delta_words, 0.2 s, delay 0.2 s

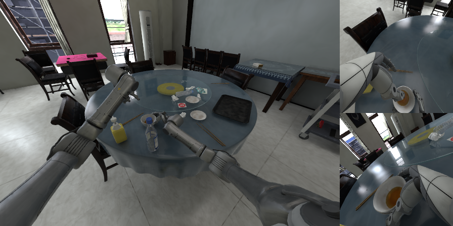R -145 555 645, -90 44 1, 5 8 100, 104, tips 8 -17 129, 25 119 131, 7 119 132, -11 120 127. L -239 371 640, 48 79 39, 88 -39 -28, 43, tips 12 -10 134, 16 -91 135, 7 -47 81, -11 -43 71. Camera 601, 0 60 80, 100 0 0

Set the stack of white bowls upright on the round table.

R right 34 up 19 near 1t499487495i500512492m500512492r500510493 L right 0 open 18t498513499i500486500m500500500r500500500
